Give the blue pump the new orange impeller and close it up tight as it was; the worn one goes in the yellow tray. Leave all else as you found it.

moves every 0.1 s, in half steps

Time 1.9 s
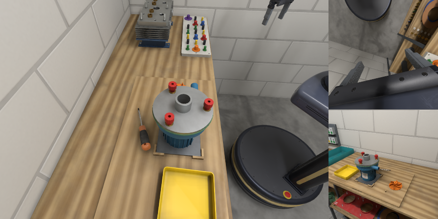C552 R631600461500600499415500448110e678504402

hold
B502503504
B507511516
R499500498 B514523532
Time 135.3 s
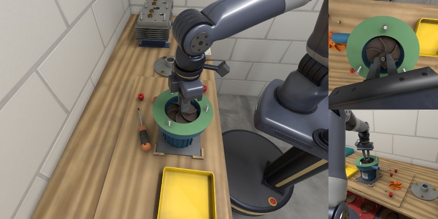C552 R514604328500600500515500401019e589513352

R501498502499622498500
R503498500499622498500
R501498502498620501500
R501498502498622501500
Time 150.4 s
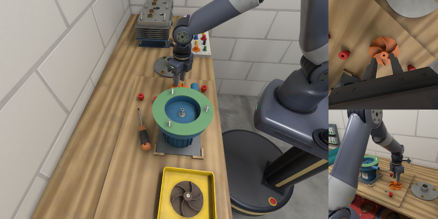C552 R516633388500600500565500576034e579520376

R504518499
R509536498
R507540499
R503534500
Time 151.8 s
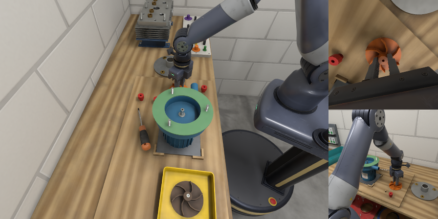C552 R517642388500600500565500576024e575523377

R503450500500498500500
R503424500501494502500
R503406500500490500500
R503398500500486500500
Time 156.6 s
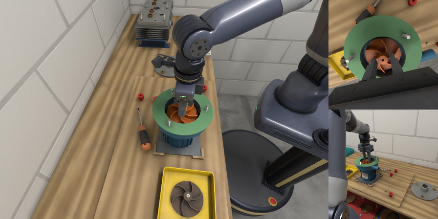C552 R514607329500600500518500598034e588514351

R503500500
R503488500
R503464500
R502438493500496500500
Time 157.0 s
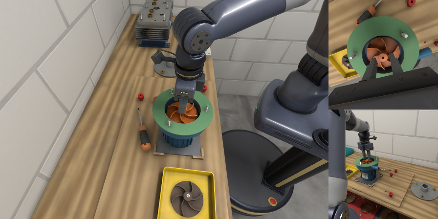C552 R514601328500600500518500598034e590513352

R504422476500492500500
R506434448500490500488
R509466417500490500500
R508490397500490500500
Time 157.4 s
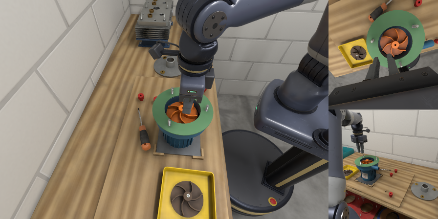C552 R515591314500600500511500599022e591513348

R508498394500490500500
R509500396498490501500
R511502394497490500500
R509512396499490498500
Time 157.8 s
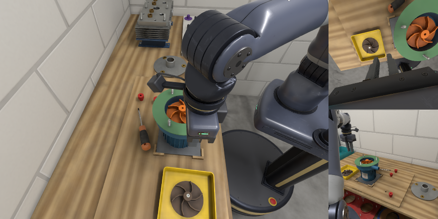C552 R516591294500600500504500600022e588518337

R506530398500490500500
R504554418498488501500
R505578441498488501500
R505596465500488500500
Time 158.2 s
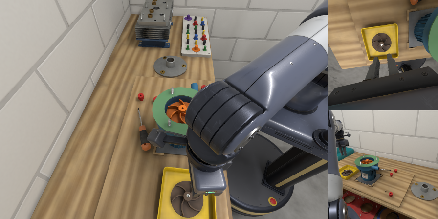C552 R517602276500600500496500600022e583527326

R501604486500490500500
R500604497497490500500
R501598502497490500500
R501584502
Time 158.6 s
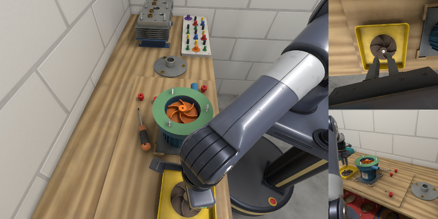C552 R517627274501600500487500599022e579534322

R501562502500496500500
R501534502
R501512502
hold
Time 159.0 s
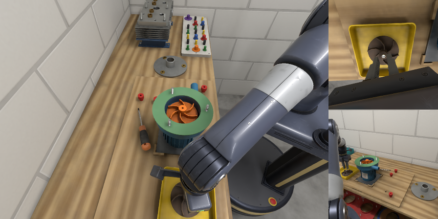C552 R517634274500600500486500599022e577537320

R501498502
hold
R503504503
R503512503
R504518502
R504518502
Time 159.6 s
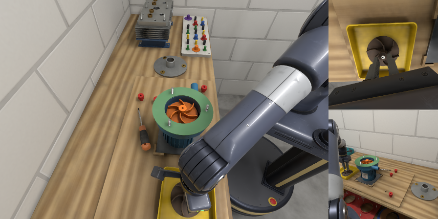C552 R517637274500600500486500599022e576538320

R503512500
R501506502
R501502502
hold
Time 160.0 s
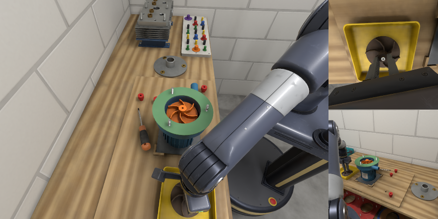C552 R517639274500600500486500599022e576539320

R501500502500500500478
hold
hold
hold
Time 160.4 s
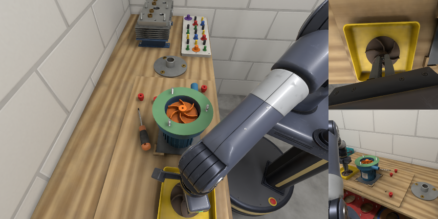C552 R517639274500600500486500599009e576539320

hold
hold
R501476502
R501450502
R501420502498502501500
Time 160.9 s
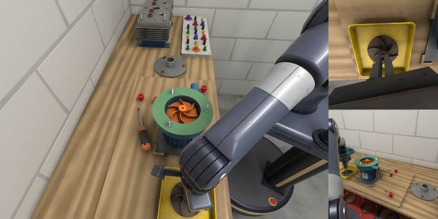C552 R517632274500600500486500599009e577537321

R503406503
R503396503500502500500
R503392503
R501394510500504500500
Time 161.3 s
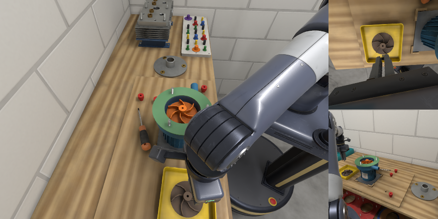C552 R517609274500600500488500599009e582529324

R501400523
R499412548500504500500
R498430572
R495454593500504500500
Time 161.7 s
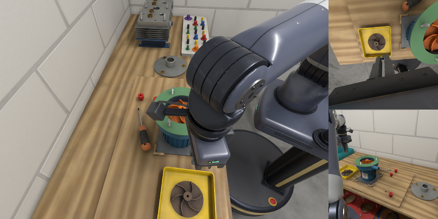C552 R517592286500600499491501600009e586522332

R494476602
R494490604503502500500
R495498606503502500500
R495500609500504500500
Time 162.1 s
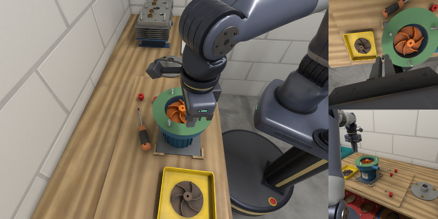C552 R515591306500600500492500600009e590515343

R495500606
R496510598500502500500
R497524583503502500500
R498534551
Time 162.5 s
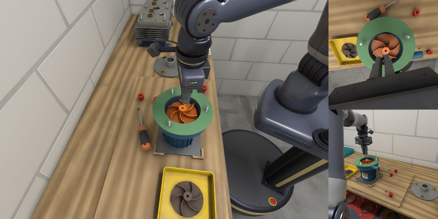C552 R514594328500600500495500600009e592512352

R500534518
R501522504
R501506502
hold
hold
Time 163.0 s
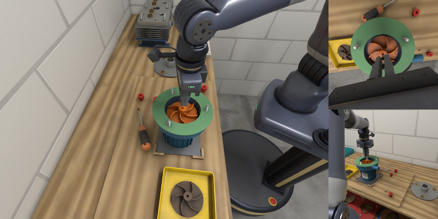C552 R514598329500600500494500600009e591512352

R502500499
R502504499
R500508500
R501510502
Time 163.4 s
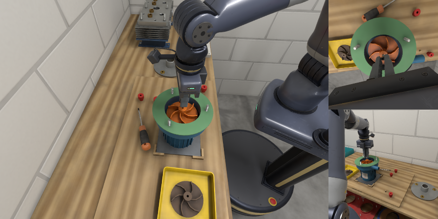C552 R514599328500600500494500600009e591513352

R501510502
R501510502
R501510502
R504508502
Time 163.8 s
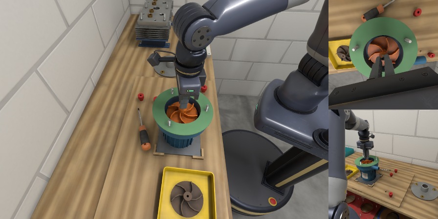C552 R514601328500600500494500600009e590513352

R503498500
R501498502
hold
hold
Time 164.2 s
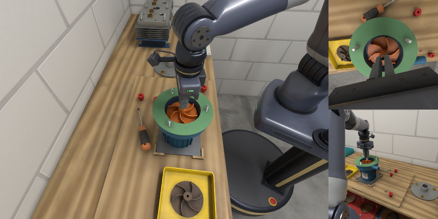C552 R514601328500600500494500600009e590513352

hold
hold
hold
R503500500
R503502500
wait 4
R503502503
R504502502
R504502499
R502502499
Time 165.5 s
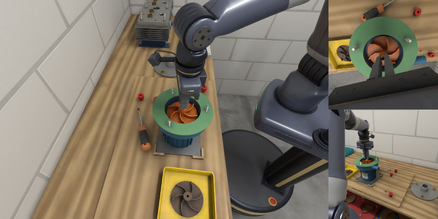C552 R514601328500600500495500600009e590513352

R500500500
R498500501
R497502503
R500502506
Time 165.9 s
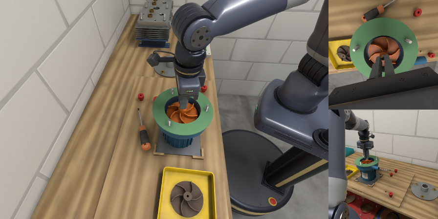C552 R513601328500600500494500600009e590513352

R502500506
R504500505
R505502503
R505502503
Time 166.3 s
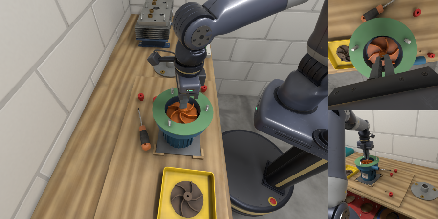C552 R514601329499600500494500600009e590513352

R507500502
R507500499
R503502497
hold
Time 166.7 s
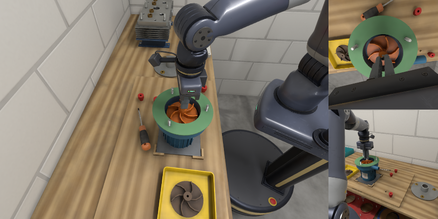C552 R514601328500600500494500600009e590513352

R503498500
R504498502
R503500500
R501502502
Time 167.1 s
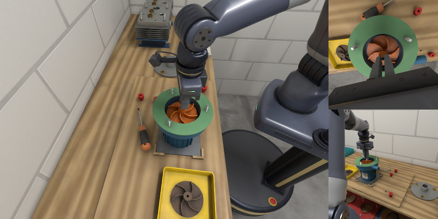C552 R514602328500600500495500600009e590513352

R501502502
R501502502
R501502502
hold
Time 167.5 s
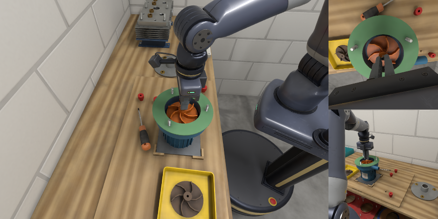C552 R514602328500600500494500600009e590513352

R503502500
hold
R501502502
hold
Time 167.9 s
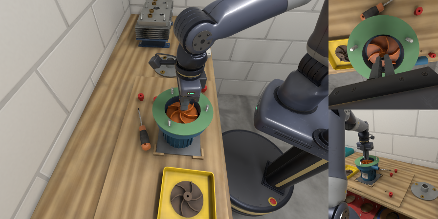C552 R514603328500600500494500600009e590513352

R503502503
hold
R503500500
R503500500
R501502502
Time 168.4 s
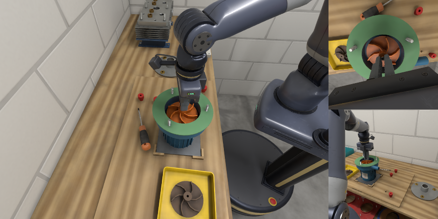C552 R514604328500600500495500600009e590513352

R501502502
R503502500
hold
R503504500
hold
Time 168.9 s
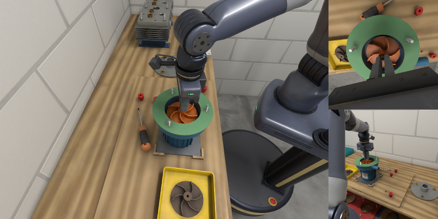C552 R514604328500600500495500600009e590513352

R503502500
hold
R501500502
hold
R501498502
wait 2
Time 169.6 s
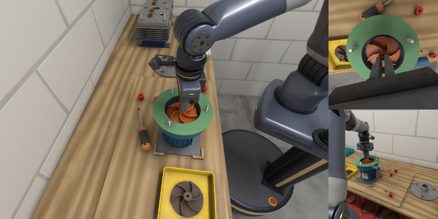C552 R514604328500600500494500600009e590513352

hold
hold
R501498502498550501500
R501498502498600501500
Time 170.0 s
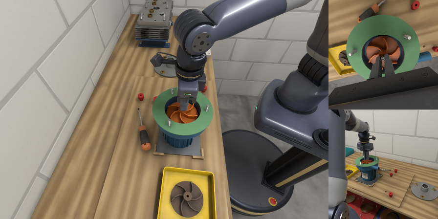C552 R514604328500600500508500600009e590513352

R503498503498620501500
R503498503500616500500
R503498503500620500500
R504498505498620501500
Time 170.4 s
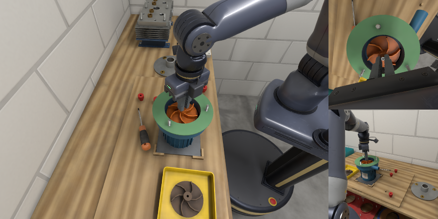C552 R514604328499600500588500548009e590513351

R504498505498620501500
R505498506499622498500
R505498506499620498500
R505498506499618498500
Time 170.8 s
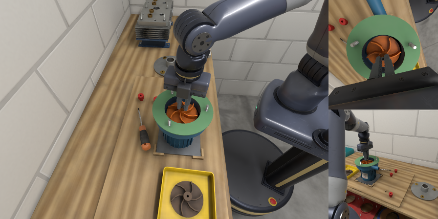C552 R514604328499600500592501461009e590513352

R507500505499620498500
R507500505500622497500
R508500504500620497500
R508500504499620498500
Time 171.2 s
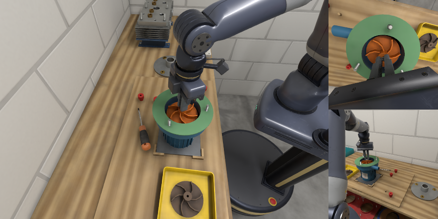C552 R513604328498600500538501407009e590513352

R508500504499620498500
R510500502497620497500
R508500501497620497500
R508500501496620498500
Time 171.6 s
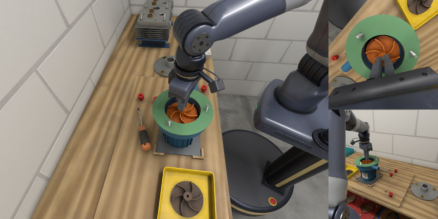C552 R513604329499600501452500412009e590513352

R507500499497620500500
R507500499497622500500
R506500498497620500500
R504500499497620500500
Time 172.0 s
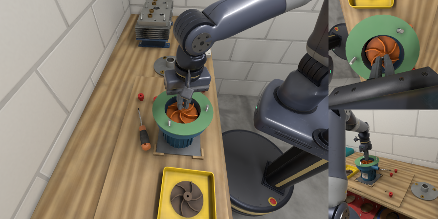C552 R514604329499600501401499483009e590513352

R503500497497618500500
R503500497497620500500
R502500499497622500500
R500500497496610501500
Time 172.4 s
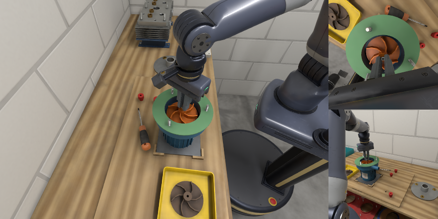C552 R514604329500600501424499565009e589513351

R499500498498572501500
hold
hold
R499500498498500501500
